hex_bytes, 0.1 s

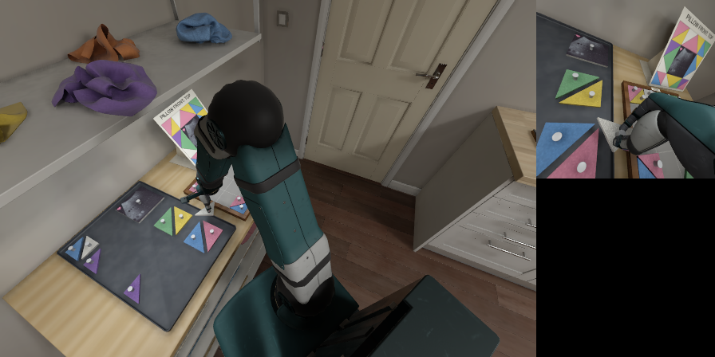R -227 679 437, 2 97 -25, -47 22 85, 2, tips 15 35 125, 15 60 126, 6 44 71. Base. Camera 769, 0 76 65, 100 0 0

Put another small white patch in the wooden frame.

6AA85E7CC7E887792CFFF800800800800800800800800800800800800
